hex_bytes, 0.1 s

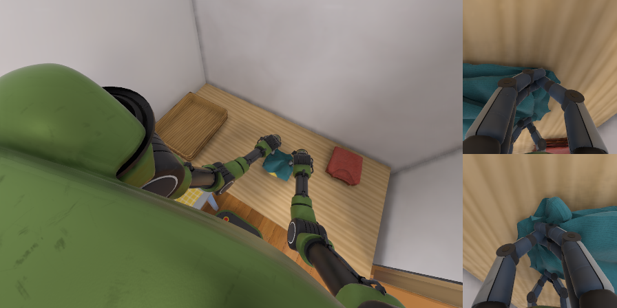R 379 902 401, -1 98 17, -61 13 -78, 0, tips 0 0 144, 12 0 146, -12 1 146. L 268 902 483, 17 98 6, 48 -13 87, 0, tips 0 2 145, 12 0 146, -12 -5 147. Base. Camera 924, 0 89 45, 100 0 0

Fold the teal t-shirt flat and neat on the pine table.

8008067FA800800800FF08008008008008008008008008008007FA7FA800800800FFF800800800800800800800800800853800800
